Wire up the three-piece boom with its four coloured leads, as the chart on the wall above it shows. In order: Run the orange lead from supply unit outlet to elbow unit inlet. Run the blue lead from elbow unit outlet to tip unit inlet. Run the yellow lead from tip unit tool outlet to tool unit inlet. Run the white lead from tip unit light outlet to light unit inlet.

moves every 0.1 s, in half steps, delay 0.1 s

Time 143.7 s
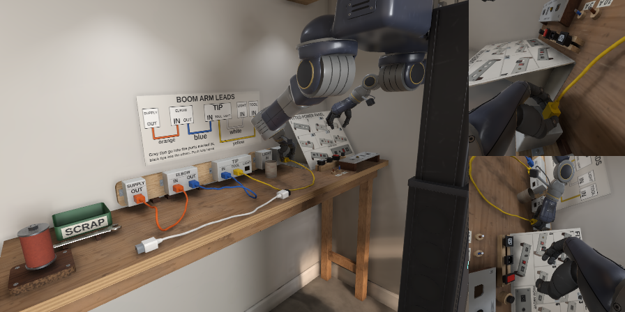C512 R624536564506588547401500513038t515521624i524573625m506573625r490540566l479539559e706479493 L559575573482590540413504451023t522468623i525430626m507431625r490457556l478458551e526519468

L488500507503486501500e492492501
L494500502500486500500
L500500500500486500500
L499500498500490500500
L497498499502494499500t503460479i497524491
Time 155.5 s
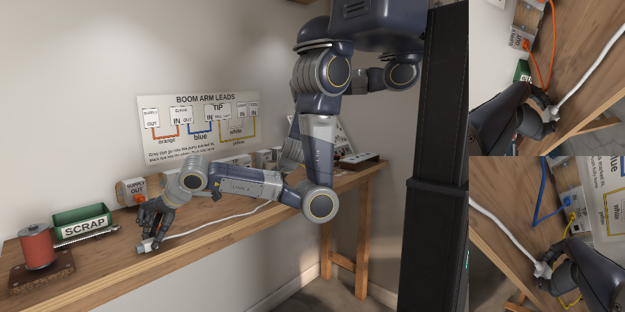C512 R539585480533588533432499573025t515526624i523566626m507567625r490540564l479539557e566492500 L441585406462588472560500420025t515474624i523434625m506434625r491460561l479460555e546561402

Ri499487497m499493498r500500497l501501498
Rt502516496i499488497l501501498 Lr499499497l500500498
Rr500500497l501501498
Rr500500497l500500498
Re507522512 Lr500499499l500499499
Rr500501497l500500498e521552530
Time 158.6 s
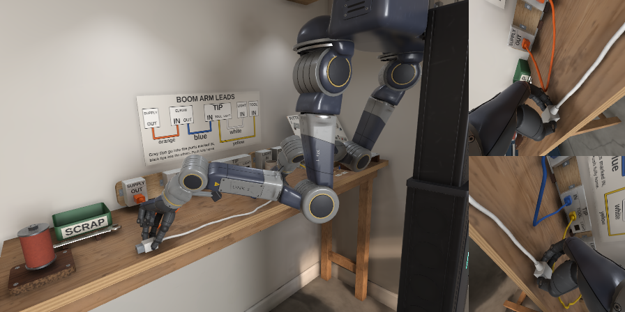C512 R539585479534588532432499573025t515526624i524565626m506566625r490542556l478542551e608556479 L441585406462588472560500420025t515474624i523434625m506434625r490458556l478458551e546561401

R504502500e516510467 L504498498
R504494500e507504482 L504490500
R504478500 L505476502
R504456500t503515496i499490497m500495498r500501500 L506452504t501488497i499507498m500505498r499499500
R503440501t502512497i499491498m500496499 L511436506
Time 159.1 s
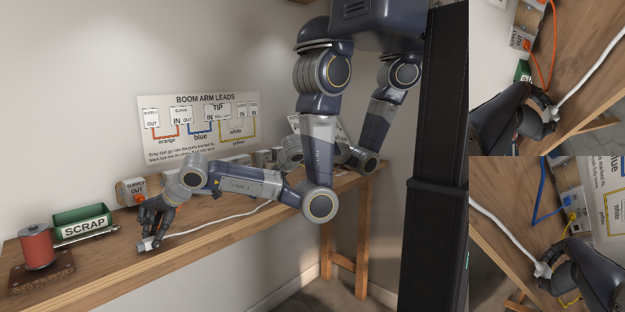C512 R539583479534588532431500573025t515526624i524565626m506566625r489542556l478542551e609557475 L441583406463588472560500420025t515474624i523434625m506434625r490458556l478458551e546561401

R502432499t502512497 L513430505
R502426499e479494470 L513426505r500499500
R501426502500496500500e487498449 L516426513500502500500
R502432506500492500500t502514496m500495498e488496455 L522428521500506500500t501486496m500506498
R500440515502486499500t502513497m500496498e490494476 L530438531500512500500t501487497m500505498
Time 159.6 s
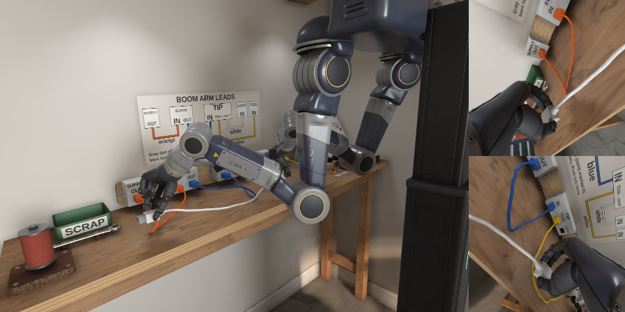C512 R539563480533589532430500571025t515525624i524565626m506566625r490543556l478542551e603555468 L445562409462588472559500419025t515474624i523434625m506434625r490457556l478458551e538560399

R497450523502478499500 L539450542500520500500
R494462531501470502500m500496499 L547460554500526500500
R491472536501466502500t502514497m500495499 L554470562502528499500
R492476538500464500500t502516496i498490497 L555476564502530499500
R492474538500462500500t502518496i498489497m500493498 L554476562500532500500
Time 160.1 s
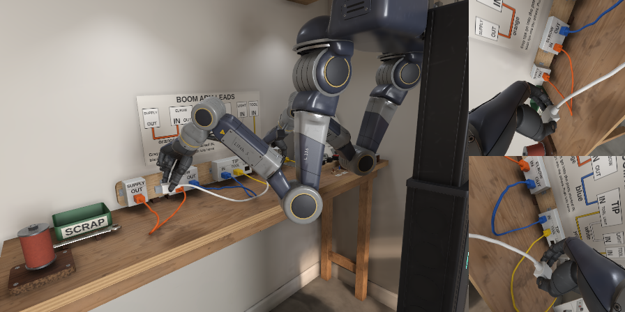C512 R537552487525588540416500554025t516525624i524565626m507566625r490543556l478542551e604555469 L455551421457588480542500409025t515474624i523434625m506434625r490457556l478458551e537560399

R492476538501462502500t502518495 L554476562500532500500
R492478538501464502500 L554476562499530498500t502485496m500506498
R492482538501464502500 L555480564499530498500t501487497m500505499e483496496
R492488538499462503500 L553484564500532500500
R495498539498464501500 L552488563502532499500
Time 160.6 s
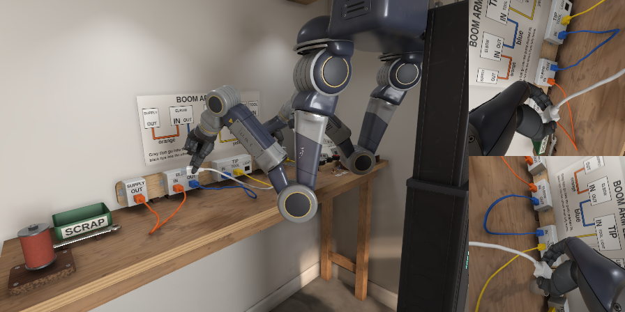C512 R533546498509588546402499521025t515526624i524565626m507566625r490543556l478542551e606556474 L470545440453588493513500401025t515474624i523434625m506434625r490457556l478458551e535559399

R493504540501464502500 L554494562502532499500t502488497i499506499m500506498
R493508540501462502500 L554498562500530500500
R492510538500462500500 L555498564500530500500
R493512540500464500500 L552498563500532500500
R493512540501464502500 L552500563502532499500
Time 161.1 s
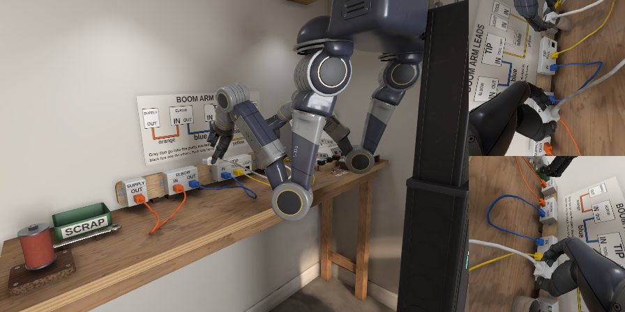C512 R529548510490588546402499481025t515526624i524565626m507566625r490543556l478542551e609557480 L485544460454588509480499402026t515474624i523434626m507434625r490457556l478458551e532559401

R493512540501462502500 L552500563502530499500
R493510540499464503500 L552498563500530500500
R491508536498466501500 L548498558500530500500
R494508531500470500500 L543498549502526499500t502486497i500508498
R497506523501478502500 L533498536502518499500t502484496m499507497e479492507
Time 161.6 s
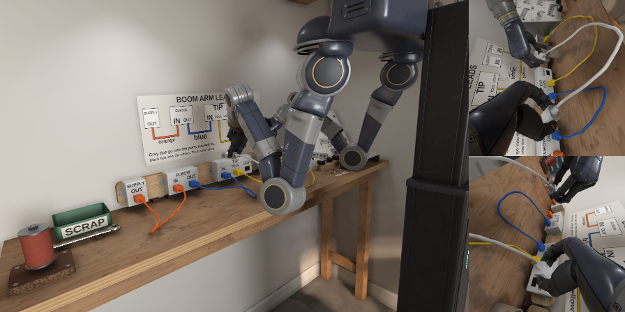C512 R526551520476588540413498452025t515526624i524565626m507566625r490543556l478542551e607555485 L498544476458588521455499411026t515474624i523434626m507434625r490457556l478458551e527558404

R500504515501486502500 L523498523500512500500t501488497i499507498m499506498
R500500506500492500500t503514496i498490497m499495498 L513498510500506500500i499507498
Rt503512497i499491497m499496498
hold
Rt502513497i499492498
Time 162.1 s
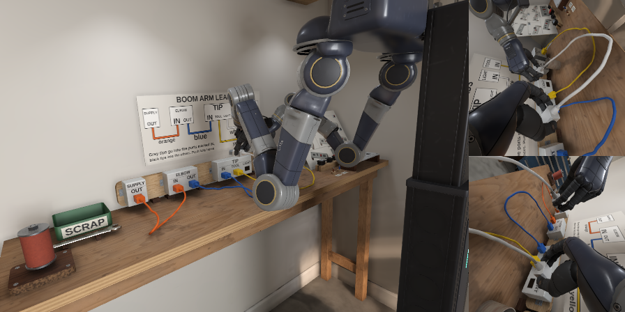C512 R525552524471588537420498441025t516525624i524565626m507566625r490543556l478542551e606554488 L503544483460588525446499416025t515475624i524434626m506434625r490457556l478458551e524556406

L502500499
hold
hold
L504500500
L505500502
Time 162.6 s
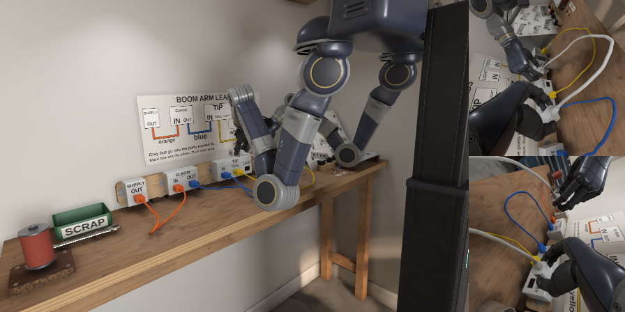C512 R525552524471588537419498441025t516525624i524565626m506566624r490543556l478542551e606554488 L503544483460588525446500416025t515475624i524435626m506434625r490457556l478458551e524556406

hold
hold
R502502499
R497516503
R493532509499500498500
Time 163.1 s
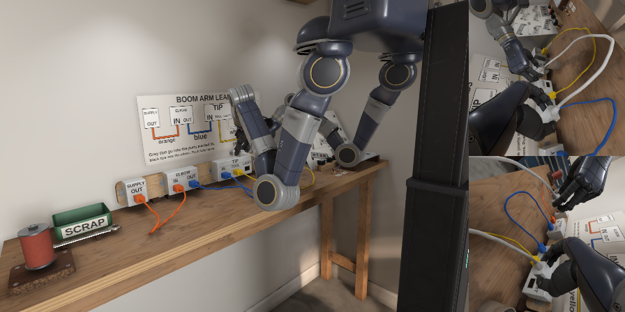C512 R525552524471588537419498441025t516525624i524565626m506566624r490543556l478542551e606554488 L503544483460588525446500416025t515475624i524435626m506434625r490457556l478458551e524556406

R489548515
R486562519499498498500
R484568520499498498500
R484564518499500498500t501515496i499490497
R485548517t501517496m500495499
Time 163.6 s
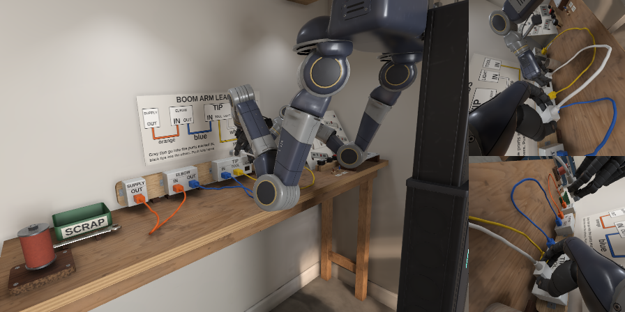C512 R521567528472589536420499440025t516525624i524565626m506566624r490543556l478542551e608554488 L503544483460588525446500416025t515475624i524435626m506434625r490457556l478458551e524556406

R487530516500498500500t501518495i498489497m500494498
R492514512i498489497
R495504509t501513497i499492498m500496499
R500500504
R503500501
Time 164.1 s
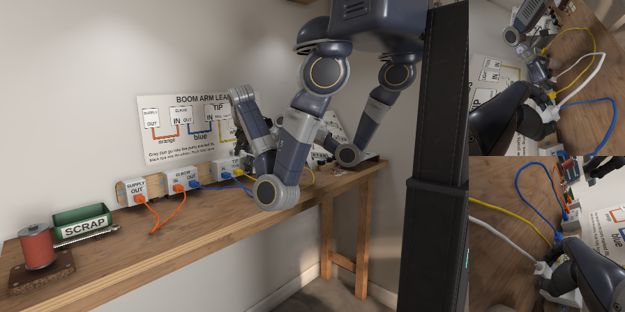C512 R517575533473590535420499439025t515526624i523565626m507566624r490543556l478542551e606554489 L503544483460588525446500416025t515475624i524435626m506434625r490457556l478458551e524556406

hold
hold
hold
hold
R500498500500504504500
R499496503499508507500
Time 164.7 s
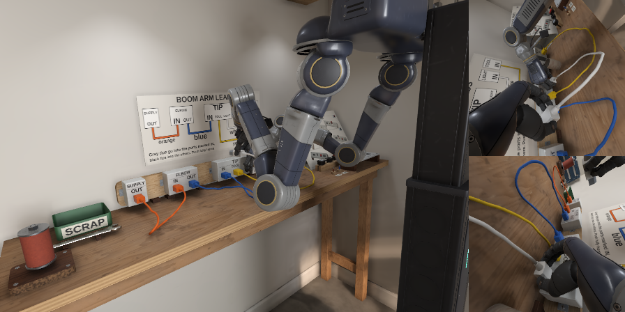C512 R517575533473589535420499440025t515525624i524565626m507566625r490543556l478542551e606554489 L503544483460588525446500416025t515475624i524435626m506434625r490457556l478458551e524556406

R500496504
R499498503501500502500
R498498505
R496498506
R497498508t503513497
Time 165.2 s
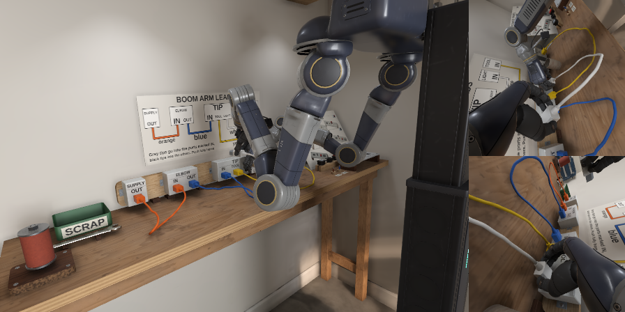C512 R516575534471589536419497442025t515525624i524565626m507566625r490543556l478542551e607554489 L503544483460588525446500416025t515475624i524435626m506434625r490457556l478458551e524556406

R497498508501498502500
Rt502514497i498491498
R500498504t501516496i498490497m499495498
Rt501517496i498489497m499494498
Rt501517495i498488496m499493497
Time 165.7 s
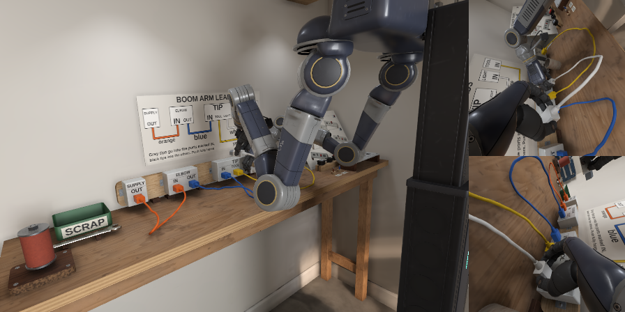C512 R515575535470589535419496441025t517526624i524566626m506566625r490543556l478542551e606553490 L503544483460588525446500416025t515475624i524435626m506434625r490457556l478458551e524556406

Rt501522493i498486496m499491497
Rt503535486i497479493m499485494r500500501l501499501
R500498506t504542480i496475490m499481491
R499498509501498502500r500500499
R497496512503496501500t504542480i497473490m499480491r500500499l500500499
R495496519503494501500t503541480 Lt502487497m500505499
R495496524502494504500e483488511
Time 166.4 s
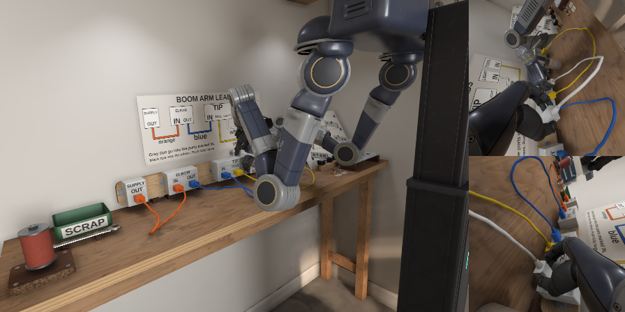C512 R515575536469588535421497439023t518527624i526566626m506565624r490543556l478541551e605552491 L503544483460588525446500416025t515475624i524435626m506434625r490457556l478458551e524556406

R496500521501494502500
R493500525503494501500t500543479i490474489m499483493 L500500500
R492500527504492500500
R493500529505492502500t500542480i490475490m499482492
R493502529503500503500
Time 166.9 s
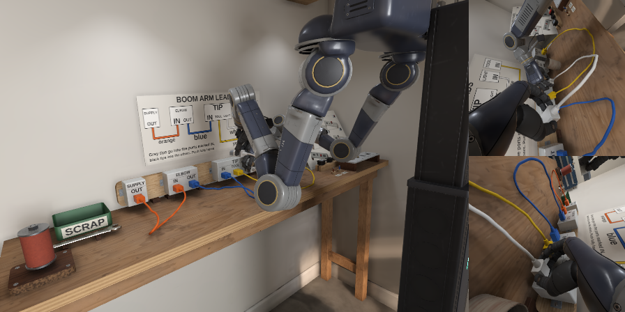C512 R514574538466588533426496433022t522528624i529566627m506564624r490543556l478542551e602550493 L504544482460588525446500416026t515475624i524434626m506434625r490457556l478458551e524556406

R495502528503506501500
R498502525504502500500
R498502525503496503500
R495500524503502503500
R493500520503510501500
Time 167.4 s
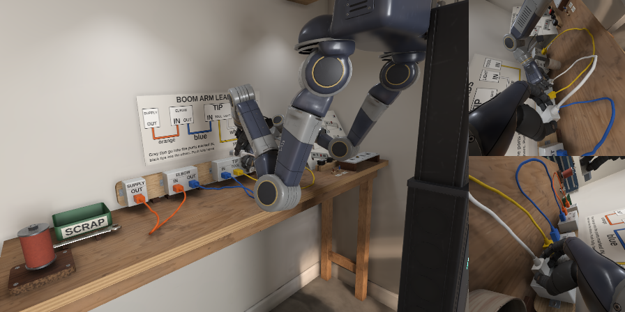C512 R514574539464588532428496431022t524530623i529569627m505565625r490543556l478542551e602549495 L503544482460588525446500416026t515475624i524434626m506434625r490457556l478458551e524556406

R495500513503512501500
R497502508503512501500
R498502501500512500500
R501504497499514498500
R501504497
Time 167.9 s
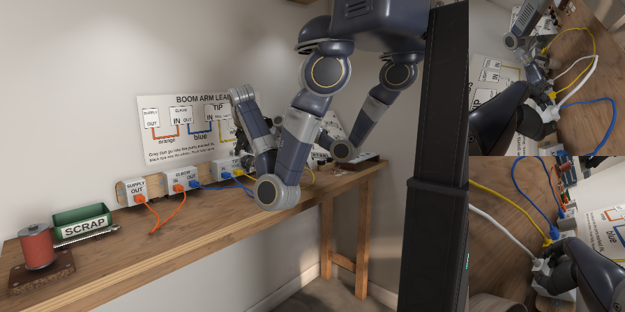C512 R514574539468588535422496437022t521529624i529567627m505565625r490543556l478542551e603551492 L503544483460588525446500416026t515475624i524434626m506434625r490457556l478458551e524556406

R499502498500504500500
R500502500
hold
hold
R498504496499506498500t502541479
R500504494499510498500 Lt500488497i498507498m500505498
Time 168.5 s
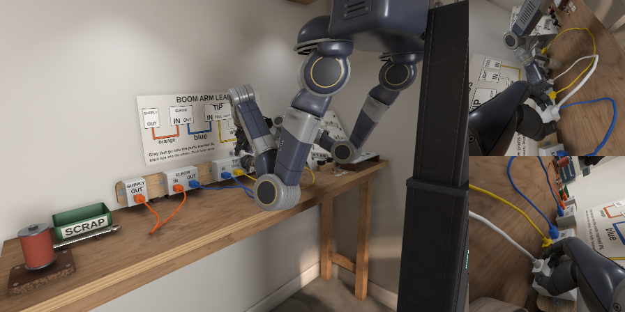C512 R514574538469588535421496439022t520528624i528566627m505565625r490543556l478542551e603551491 L503544483460588525446500416026t515475624i524434626m506434625r490457556l478458551e524556406

R498504494
R499504498499500498500t503532487i494481494m500485494
R499504498t501512497i498494499m500495499
Rt500499500i500501500m500501500
Rt500498500i501502500m500503500
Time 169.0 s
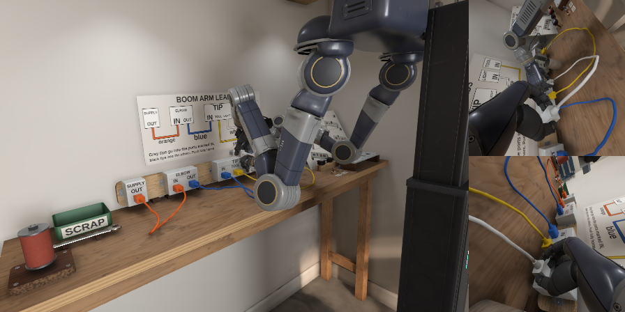C512 R514574538470588536419496442024t519526624i528566627m505565624r490543556l478542551e604552491 L503544483460588525446500416025t515475624i523434626m506434625r490457556l478458551e524556406

Rt500498499i501504499m500505500
Rt500498500i500505500m500505501
Rt498495500i498509499m501510501r500500503l500499504
Rt497495500i497505499m501511501r500499504l500499503
Rt497498500i496502499m502510501r500498507l501498506
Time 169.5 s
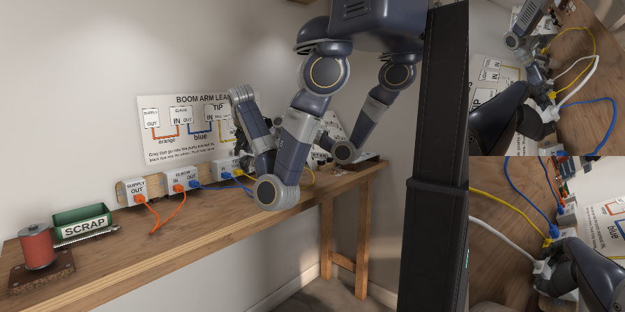C512 R513575538471589536418496442034t519522624i528572626m505570625r490543556l478541551e604552491 L503544483460588525446500416025t515475624i523434626m506434625r490457556l478458551e524556406

Rm501503500r500499504l501499503
Rt499501500i498499500m501496500r500501504
Rt499501500m500494500r500500502l500500502
Ri500499500m500495500r500500503
Rr500499503
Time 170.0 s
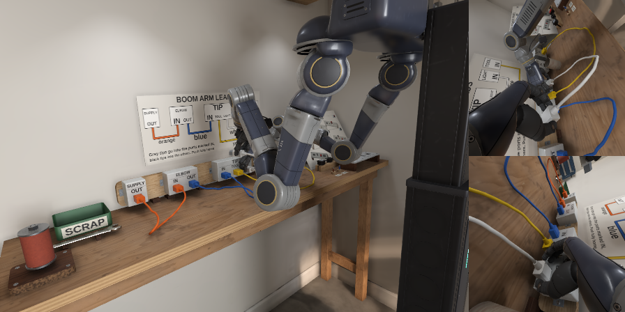C512 R513575538471589536418496442039t516520624i524574625m507575625r490542563l478540557e604552491 L503544483460588525446500416025t515475624i523434626m506434625r490457556l478458551e524556406

Rr500499503l501500502
Rr500499503
R504492498
R507484495
R509472492
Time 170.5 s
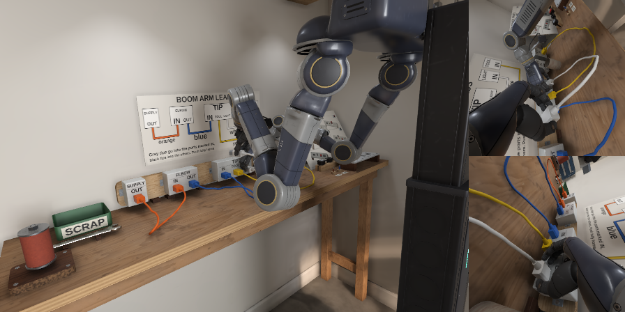C512 R514574538471589536418496442038t515520624i524573625m507573625r490540568l479539560e604552491 L503544483460588525446500416025t515475624i523434626m506434625r490457556l478458551e524556406

R514460487t500496500i500505500m500504500r500500499
R521450487t500487500i500513500m500513500
R526446489499500498500t500480500i500520500m500519500r500500498
R533454497497500497500m500516500
R539464505494498496500
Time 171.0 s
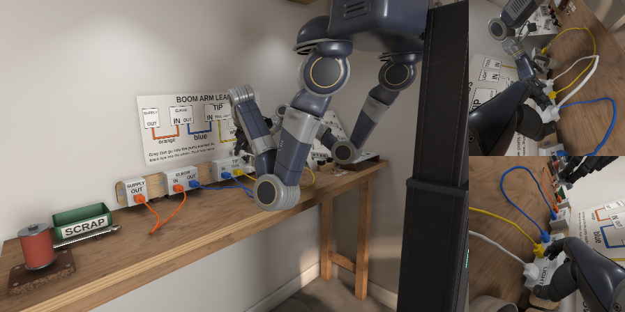C512 R519562535471589536418497442067t515506625i524589626m507588626r490540567l479539560e604552491 L503544483460588525446500416025t515475624i523434626m506434625r490457556l478458551e524556406

R544478516492498491500t500497500
R548490525489498489500
R551498528486498488500
R550502531488498488500
R545502529489498489500
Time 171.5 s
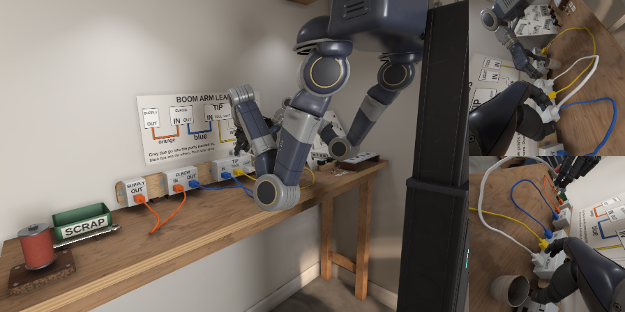C512 R532558541479594526419498441078t515500624i524593625m507593625r490540566l479539560e603550496 L503544483460588525446500416025t515475624i523434626m506434625r490457556l478458551e524556406

R538502523490498491500
R529500516492498492500
R519500509496498495500
R510500504498500496500
hold
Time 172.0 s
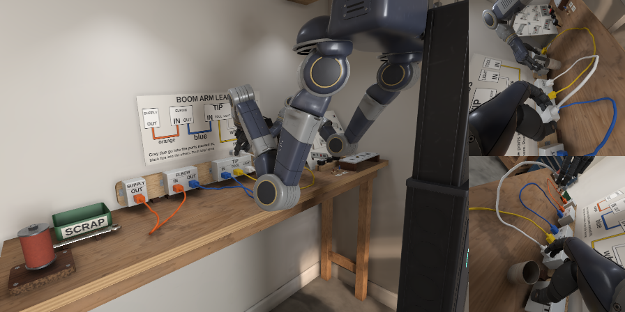C512 R540559546485597519420500440078t515500624i524593625m507593625r490540566l479539560e603547502 L503544483460588525446500416025t515475624i523434626m506434625r490457556l478458551e524556406

hold
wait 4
R499498498
hold
hold
hold
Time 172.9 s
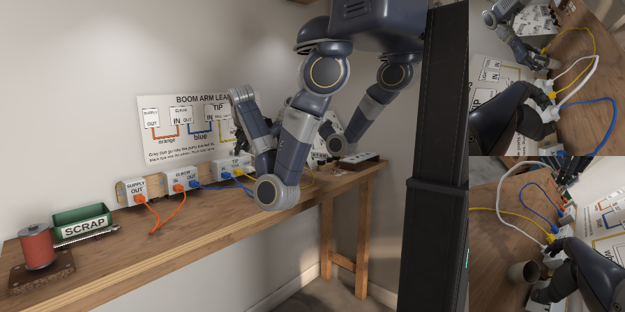C512 R539559546486597519420500440078t515500624i524593625m507593625r490540566l479539560e603547502 L503544483460588525446500416025t515475624i523434626m506434625r490457556l478458551e524556406

R504510498
R504522498
R502534499
R502542499
R502546499
